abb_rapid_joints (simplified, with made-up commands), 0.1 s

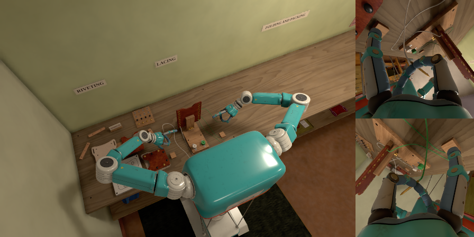R joints 48 73 -56 120 -68 48 47, 377 -174 146, 0 73 -69, -100 7 6, 0, tips 0 -6 111, 80 0 120, 0 7 111, -79 0 120. L joints 82 78 -100 117 -40 33 24, 385 187 142, -2 -72 -69, 99 7 -10, 0, tips 0 6 111, 80 0 119, 0 -6 111, -80 0 120. Torso joints 521. Base. Camera -244 330 1379, 51 -17 -84, -40 -92 -5
T_ROB_R: MoveAbsJ [48.2,73.3,-56.1,120.1,-68.1,47.8,46.9], v10, fine, tool0;
T_ROB_R: g_MoveTo 0.0;
T_ROB_R: Set_thumb [0.0,-5.5,110.8];
T_ROB_R: Set_index [79.7,0.0,119.5];
T_ROB_R: Set_middle [0.0,6.6,110.9];
T_ROB_R: Set_ring [-79.3,0.0,120.3];
T_ROB_L: MoveAbsJ [82.4,77.6,-100.4,117.2,-40.1,33.0,24.4], v10, fine, tool0;
T_ROB_L: g_MoveTo 0.0;
T_ROB_L: Set_thumb [0.0,5.9,110.9];
T_ROB_L: Set_index [80.5,0.0,119.4];
T_ROB_L: Set_middle [0.0,-6.4,110.9];
T_ROB_L: Set_ring [-79.9,0.0,119.7];
Set_torso [520.6];
Set_base [0.0,0.0,0.0];

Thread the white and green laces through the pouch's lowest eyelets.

T_ROB_R: MoveAbsJ [46.2,72.7,-56.1,116.8,-59.9,44.9,56.2], v150, fine, tool0;
T_ROB_R: Set_thumb [0.0,-2.3,108.8];
T_ROB_R: Set_index [80.1,0.0,119.4];
T_ROB_R: Set_middle [0.0,1.3,107.6];
T_ROB_R: Set_ring [-79.4,0.0,119.5];
T_ROB_L: MoveAbsJ [78.6,77.3,-98.6,114.3,-28.8,33.2,30.6], v200, fine, tool0;
T_ROB_L: Set_thumb [0.0,3.1,108.8];
T_ROB_L: Set_index [80.9,0.0,119.2];
T_ROB_L: Set_middle [0.0,-1.5,107.9];
T_ROB_L: Set_ring [-80.1,0.0,119.1];
Set_torso [521.8];
Set_base [0.2,0.0,0.0];
